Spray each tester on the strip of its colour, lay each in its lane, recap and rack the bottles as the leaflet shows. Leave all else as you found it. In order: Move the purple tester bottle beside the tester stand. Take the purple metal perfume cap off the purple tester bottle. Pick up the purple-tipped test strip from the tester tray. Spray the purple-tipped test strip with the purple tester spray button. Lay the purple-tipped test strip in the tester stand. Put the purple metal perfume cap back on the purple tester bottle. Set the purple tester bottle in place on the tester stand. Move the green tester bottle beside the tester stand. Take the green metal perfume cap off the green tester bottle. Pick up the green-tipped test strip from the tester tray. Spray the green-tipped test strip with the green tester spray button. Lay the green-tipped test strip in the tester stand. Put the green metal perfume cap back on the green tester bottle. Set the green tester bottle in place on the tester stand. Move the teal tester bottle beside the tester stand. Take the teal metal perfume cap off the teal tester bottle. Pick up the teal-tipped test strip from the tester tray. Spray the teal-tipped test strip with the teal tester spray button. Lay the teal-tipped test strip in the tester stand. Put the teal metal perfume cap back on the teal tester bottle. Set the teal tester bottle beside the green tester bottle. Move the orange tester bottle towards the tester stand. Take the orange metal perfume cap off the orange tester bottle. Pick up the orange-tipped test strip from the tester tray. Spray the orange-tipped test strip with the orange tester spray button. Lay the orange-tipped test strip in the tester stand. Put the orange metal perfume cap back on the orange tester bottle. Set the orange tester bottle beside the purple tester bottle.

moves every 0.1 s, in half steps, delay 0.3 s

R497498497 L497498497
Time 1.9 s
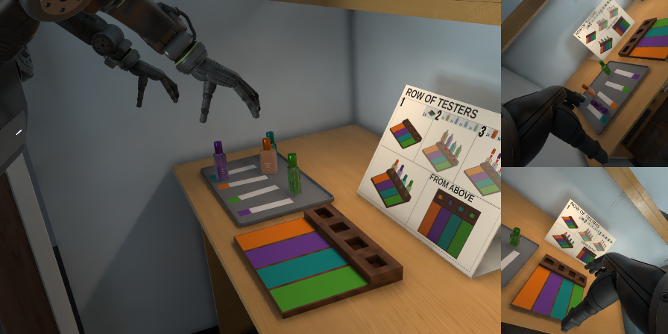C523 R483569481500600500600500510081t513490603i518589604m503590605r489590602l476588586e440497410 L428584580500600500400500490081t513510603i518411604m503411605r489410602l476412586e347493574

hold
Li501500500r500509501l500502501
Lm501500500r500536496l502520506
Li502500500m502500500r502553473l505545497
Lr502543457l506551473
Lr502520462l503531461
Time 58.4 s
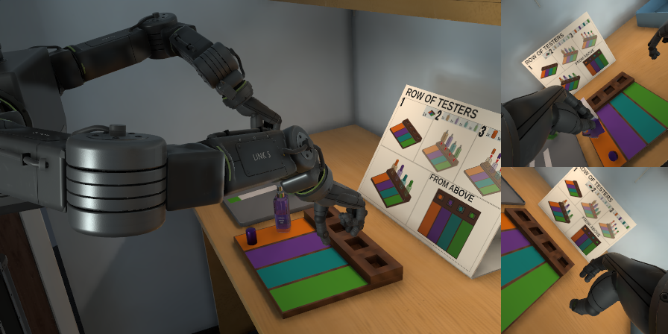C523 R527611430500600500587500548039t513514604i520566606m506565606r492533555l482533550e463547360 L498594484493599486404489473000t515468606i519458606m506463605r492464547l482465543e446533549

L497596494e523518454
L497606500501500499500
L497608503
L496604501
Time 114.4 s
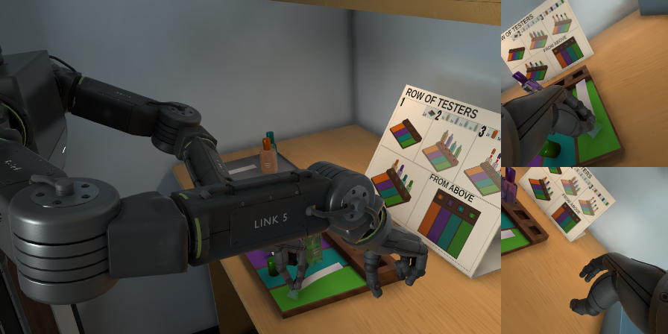C523 R539611395500600500588500548039t512514604i520565605m505566606r492533555l482532550e453555350 L507643442509598482412500452000t512469605i521462604m505459605r492464547l482465543e450583506

L493498498t501520501i500476501m499482501r500501504l500501505
L492498500i499485499m500487500
L492498500t500505500r500500502l500500502
L492498500m500497500
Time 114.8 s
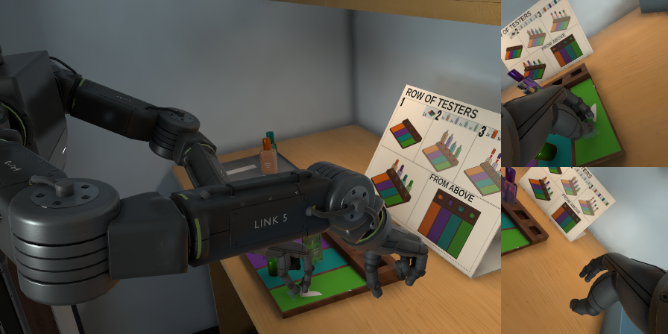C523 R539611395500600500588500548039t512514604i520565605m505566606r492533555l482532550e453555350 L507644442510598482412500452021t513478605i521445606m506444605r492466552l482467547e450584505

L492498497
L492498497r500500502l500500501
L492498497
L492492500
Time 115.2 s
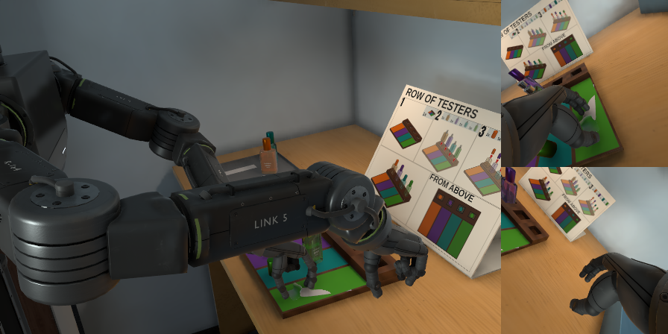C523 R539611395500600500588500548039t512514604i520565605m505566606r492533555l482532550e453555350 L506644442510598482412500452039t513486605i520435605m505435605r492466554l482467550e450584505

L494486500
L496468501
L497454500e514470506
L497442500e522446509
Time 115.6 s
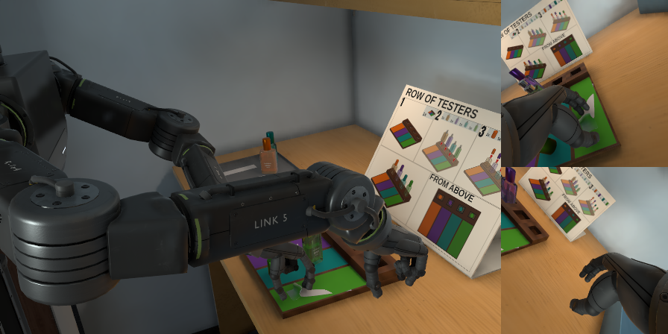C523 R539611395500600500588500548039t512514604i520565605m505566606r492533555l482532550e453555350 L505644441510598482412500452039t513486605i520435605m505435605r492466556l482467550e450584505

L499440501e527434505
L497450503e522438504
L497464503e515454502
L497480503
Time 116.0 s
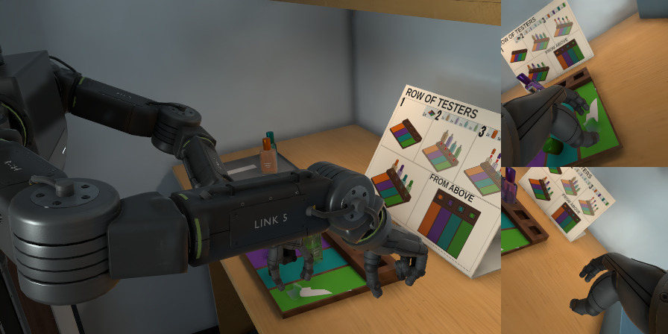C523 R539611395500600500588500548039t512514604i520565605m505566606r492533555l482532550e453555350 L505636441510598482412500452039t513486605i520435605m505435605r492466556l482467550e453577507

hold
hold
hold
L504502502501506501500t500497500i500502501m500503500
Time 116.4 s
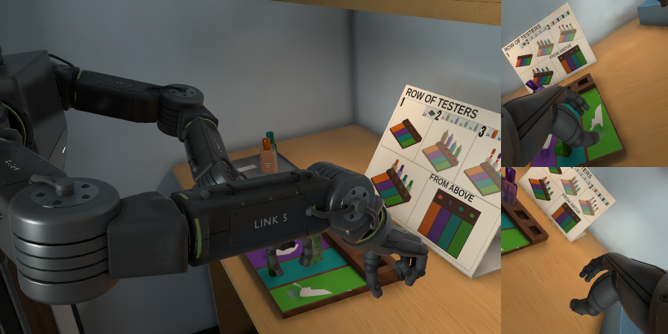C523 R539611395500600500588500548039t512514604i520565605m505566606r492533555l482532550e453555350 L505631441510598482412500452039t513486605i520435605m505435605r492466556l482467550e455571507

L513506502504512502500t500495500i500504501m500505500e497508497
L527512505511524503500t500495500i500505500m500505500e495516494
L539520507517532504500t500495500i500506500m500505500e492522488
L551526511518538505500t500499500i500502500m500501500e491522484
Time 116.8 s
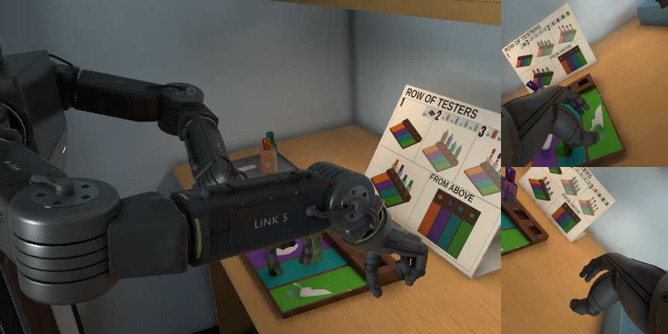C523 R539611395500600500588500548039t512514604i520565605m505566606r492533555l482532550e453555350 L506631441509598482412500453037t513485605i520436605m505436605r492466556l482467550e455571507

L553528511520540506500t500493498i499504499m500503499r500500499l500500499e490522477
L549526512518540505500t500498500i500502500m500502500e491522476
L541526509517536504500t500494499i500504499m500503499e491518473
L528528507511526500500t501488497i499507499m500506498r500500498l501499498e490522474
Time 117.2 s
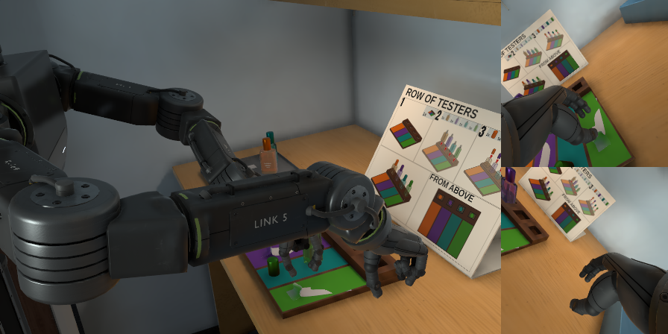C523 R539611395500600500588500548039t512514604i520565605m505566606r492533555l482532550e453555350 L513635442503599490404500471027t513480605i520441606m505441605r492466556l482467550e454575505

L515532505507514499500t500501500i500499500m500500501r500500501l500500501e485526475
L504534504503506500500i500497501m500498501l500500501e485528478
L498534504m500497501e488522481
L497526503i500499500
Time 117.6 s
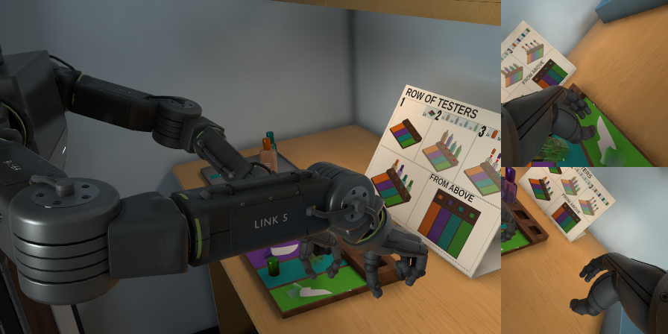C523 R539611395500600500588500548039t512514604i520565605m505566606r492533555l482532550e453555350 L519640443499600499401499489012t513471603i519447604m505446604r492466554l482467549e452578501

L497516500
L499506501
L497500503500496497500
L495500507500488500500
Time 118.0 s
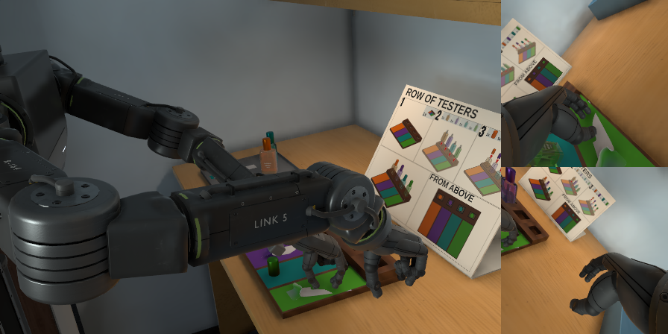C523 R539611395500600500588500548039t512514604i520565605m505566606r492533555l482532550e453555350 L520645444499600500400499491022t513477604i520443605m505443605r492466556l482467550e450581499

L494500511500478500500
L494500514500470500500
L492500515500466500500
L492500512500474500500t499501501
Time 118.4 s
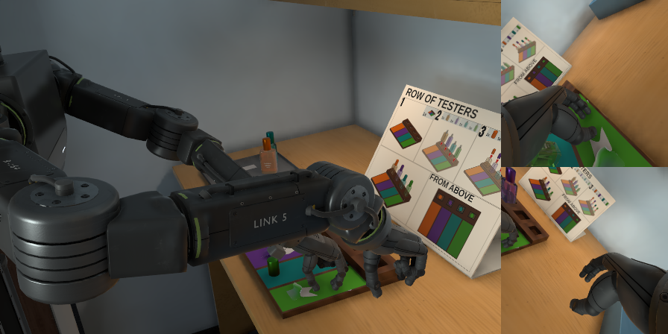C523 R539611395500600500588500548039t512514604i520565605m505566606r492533555l482532550e453555350 L520646444500600500401500487022t513478604i520444605m505443605r492466556l482467550e450582498

L494500508500484500500
L496498504
L496494504
L497480503
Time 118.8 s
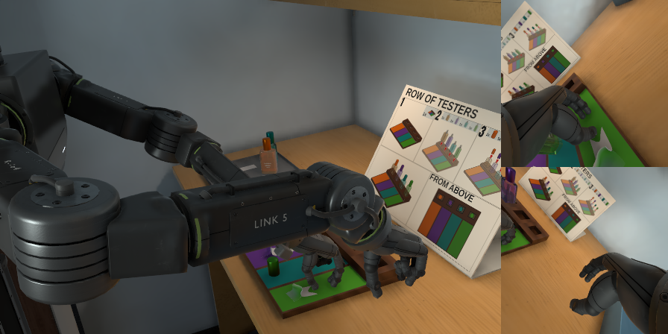C523 R539611395500600500588500548039t512514604i520565605m505566606r492533555l482532550e453555350 L519646446500600500404499471021t513477604i520444605m505443605r492466556l482467550e449582496

L497464503t499504500i500498500m500498500
L497448503t500508499i500492500m500492500
L497440503i500492500m500492500
L497446503
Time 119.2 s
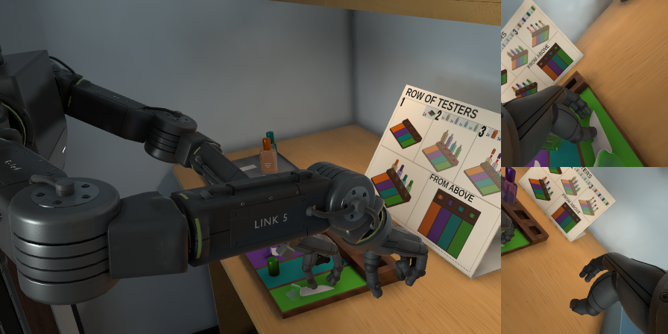C523 R539611395500600500588500548039t512514604i520565605m505566606r492533555l482532550e453555350 L519644446500600500405500469023t512478605i520443605m505443605r492466556l482467550e450581497

L497462503
L497478500
hold
hold
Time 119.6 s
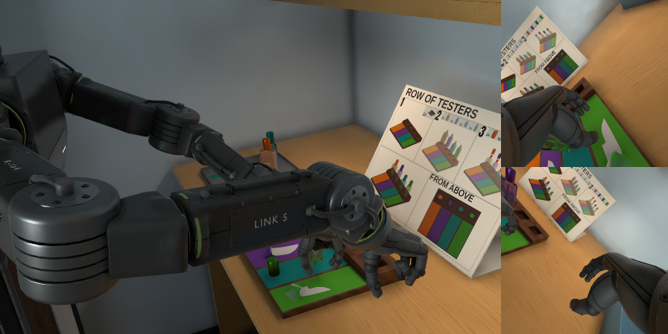C523 R539611395500600500588500548039t512514604i520565605m505566606r492533555l482532550e453555350 L519635446500600500405500469038t512486604i520435605m505435605r492466556l482467550e452578500

hold
R493500510500494500500 L497482503e507486499
R485504519500486500500 L497462503e514470503
R472510540500472500500 L497430503e524438511
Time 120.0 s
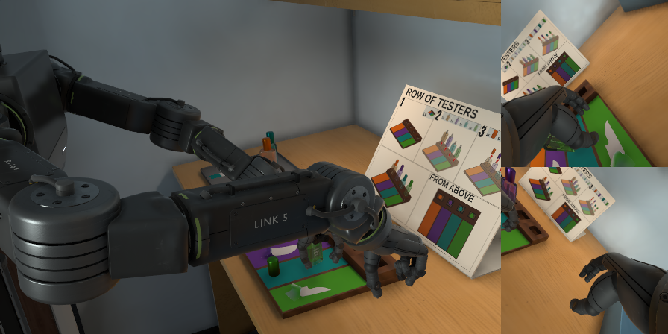C523 R539611395500600500588500548039t512514604i520565605m505566606r492533555l482532550e453555350 L519634446500600500405500469039t512486604i520435605m505435605r492466556l482467550e452578500

R459516559500462500500 L498404504e525420518
R447522579500456500500 L495396515500498500500e524410526
R438526590500454500500 L493404531500494500500e520412533
R434528596500452500500 L490434560500490500500e515422552
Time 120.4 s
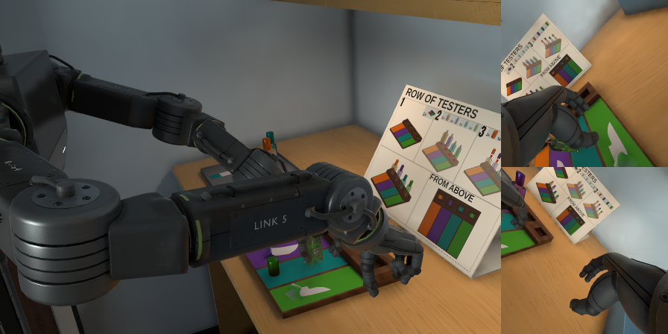C523 R536612399500600500582500557039t512514604i520565605m505566606r492533555l482532550e453555350 L519626446500600500405500469039t512486604i520435605m505435605r492466556l482467550e455569503

R434528599500452500500 L489462586501486501500e507436567
R432528601500452500500 L487484613501486501500e501440586
R434528599501452501500e513516518 L486492627500484503500e494432590
R432528601501452501500 L485496637499484501500e485434598
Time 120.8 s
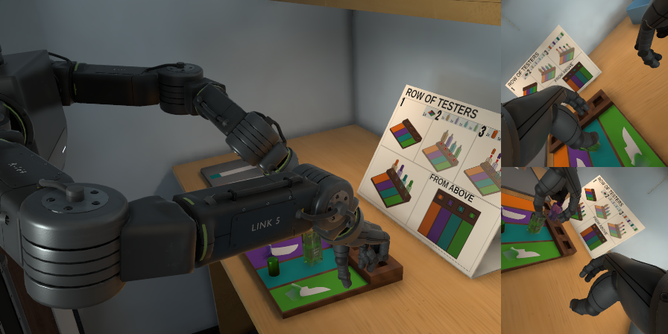C523 R526617414501600500564500577039t512514604i520565605m505566606r492533555l482532550e455558352 L518612452501600500406501466039t512486604i520435605m505435605r492466556l482467550e458556512

R434528599501452501500 L482496639499482501500e478452600
R434528599500452500500 L482498639501484501500e470470601
R434528599500452500500 L483500641501484501500e468486595
R434528599500452500500 L485500639501484501500e461494596
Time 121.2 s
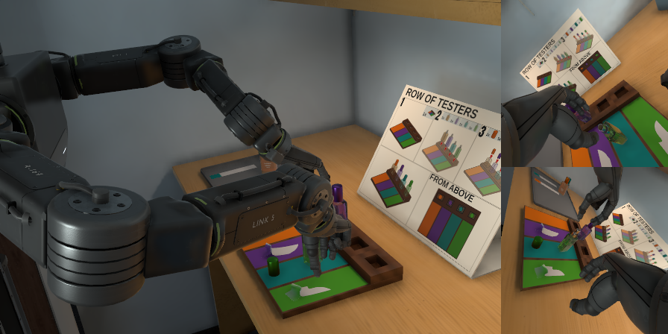C523 R516622430500600500540500592039t512514604i520565605m505566606r492533555l482532550e459561357 L517611473501600500409500458039t512486604i520435605m505435605r492466556l482467550e456545528

R434528596501452501500 L482500639501484501500e457496592
R441524587501452501500 L483498638501484501500e451496589
R450522573500456500500 L483498638500484500500e449496583
R463514551500466500500 L483498638500482500500e446498577
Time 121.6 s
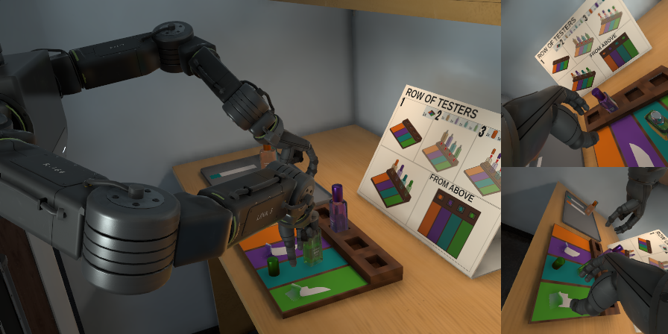C523 R505627447500600500512500599039t512514604i520565605m505566606r492533555l482532550e465565366 L514611496500600500414500449039t512486604i520435605m505435605r492466556l482467550e449543545

R478508532500478500500 L482500637500482500500e446496569
R487502515 L483500635501484501500
L483498635501484501500
L483498635500484500500
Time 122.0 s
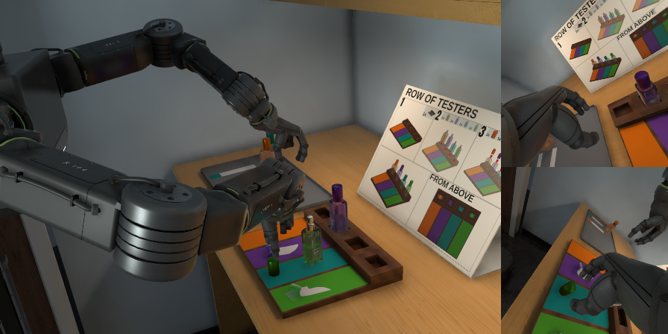C523 R497631459500600500488500599039t512514604i520565605m505566606r492533555l482532550e468568373 L511611520500600500419500441039t512486604i520435605m505435605r492466556l482467550e440542559

L483498635500484500500e444502549
L483498635500484500500
L483498635501484501500
L483498635501484501500
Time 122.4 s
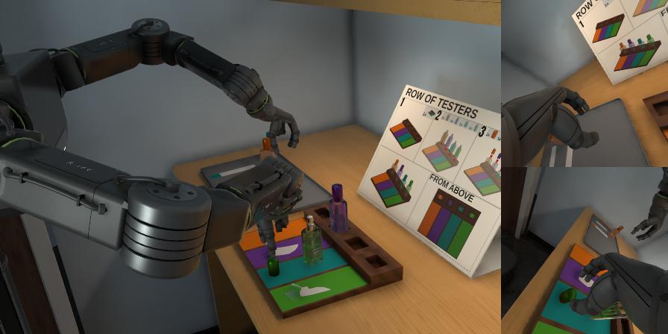C523 R496631460500600500485500599039t512514604i520565605m505566606r492533555l482532550e469568374 L509611543500600500425500434039t512486604i520435605m505435605r492466556l482467550e430543569

L483498635501484499500e459506527
L483498635501484499500e465504521
L482498634501484499500e472508517
R499500499 L482498634500484500500e481508512
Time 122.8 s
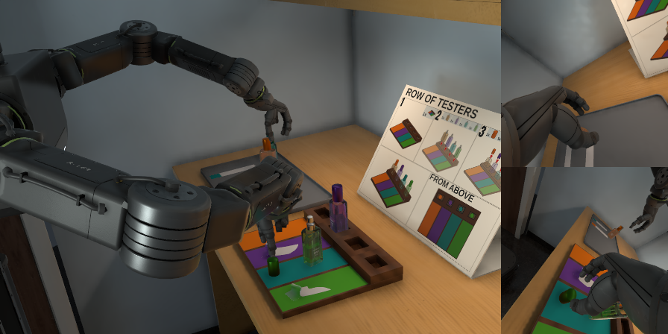C523 R496631460500600500485500599039t512514604i520565605m505566606r492533555l482532550e469568374 L506611566499600499432499427039t512486604i520435605m505435605r492466556l482467550e421544576

L483498632500482500500
L484498624501484499500
L486500611503484500500
L488508584503486500500
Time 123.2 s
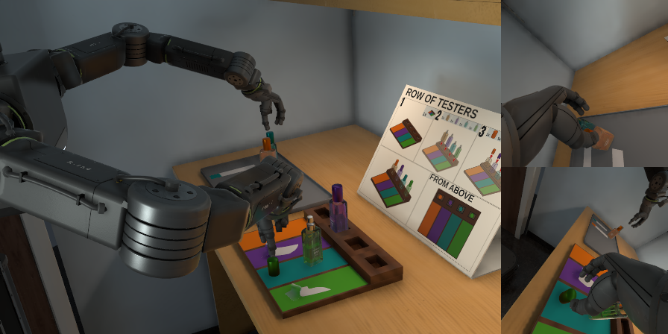C523 R496631460500600500485500599039t512514604i520565605m505566606r492533555l482532550e469568374 L504611590499600499439499421039t512486604i520435605m505435605r492466556l482467550e416545578

L492520556501490499500
L496526528501494499500
L497524511
L499514501
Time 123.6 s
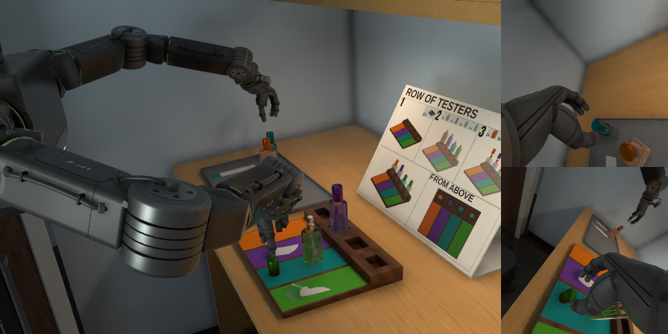C523 R496631461500600500485500599039t512514604i520565605m505566606r492533555l482532550e469568374 L502612608499600499446499416039t512486604i520435605m505435605r492466556l482467550e416547578

hold
hold
hold
hold
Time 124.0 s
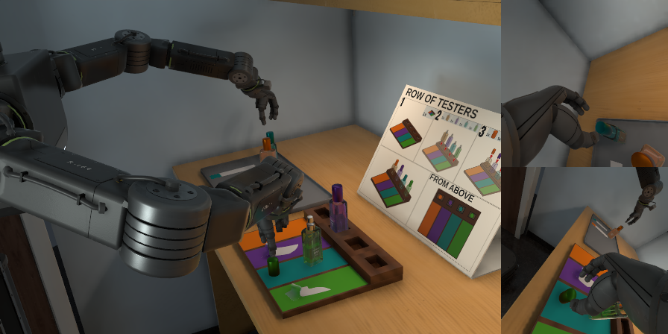C523 R496631460500600500485500599039t512514604i520565605m505566606r492533555l482532550e469568374 L501616611500600500448499415039t512486604i520435605m505435605r492466556l482467550e417549578

hold
hold
hold
L499498496
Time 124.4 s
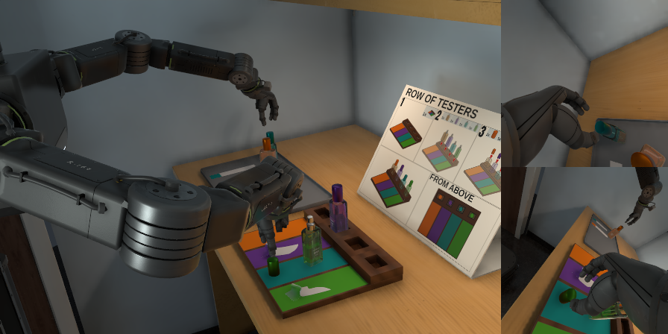C523 R496631460500600500485500599039t512514604i520565605m505566606r492533555l482532550e469568374 L501616611500600500448500415039t512486604i520435605m505435605r492466556l482467550e417549578

R499500496
L497498494
hold
L497496497
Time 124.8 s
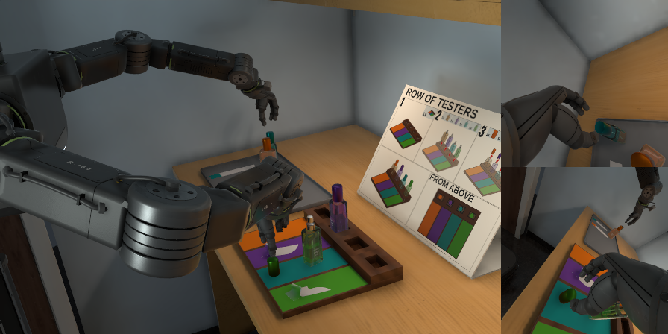C523 R496631460500600500485500599039t512514604i520565605m505566606r492533555l482532550e469568374 L502616611500600500448500415039t512486604i520435605m505435605r492466556l482467550e418549578

hold
hold
R500508497
R502518496
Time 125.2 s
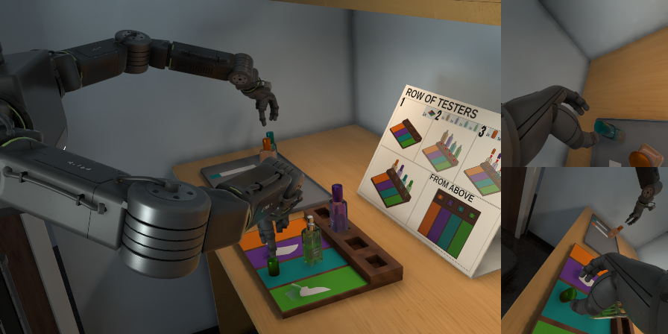C523 R496631460500600500485500599039t512514604i520565605m505566606r492533555l482532550e469568374 L501616610500600500448500415039t512486604i520435605m505435605r492466556l482467550e417549578

R502536496
R500548497
R499548499
R499538499t500503500i500497500m500497500
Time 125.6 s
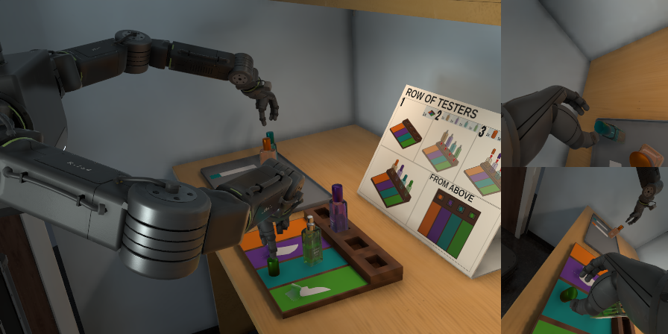C523 R496633460500600500485500599039t512514604i520565605m505566606r492533555l482532550e468570375 L502616610500600500448500415039t512486604i520435605m505435605r492466556l482467550e417549578

R499522499t500505500i500495500m500494500
R499510499501498499500i500495500
Rt500504500i500495500m500494500
R499500499t500504500i500495500m500494500
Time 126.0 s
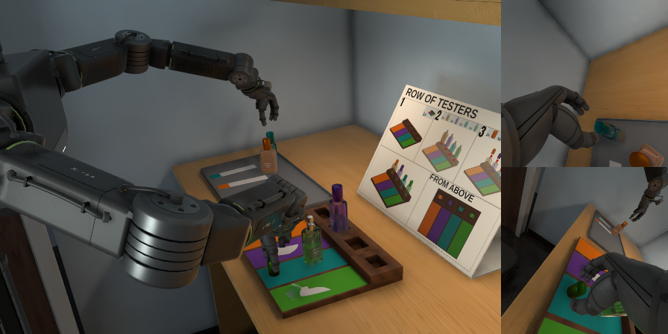C523 R497641460500600500485500599036t513515604i520564605m505564606r492533555l482532550e468574376 L502616610500600500448500415039t512486604i520435605m505435605r492466556l482467550e417549578

Ri500495500m500494500
Rt500503500i500495500m500494499
Rt500504500i500495500m500494499
Rt500504500i500495500m500494500
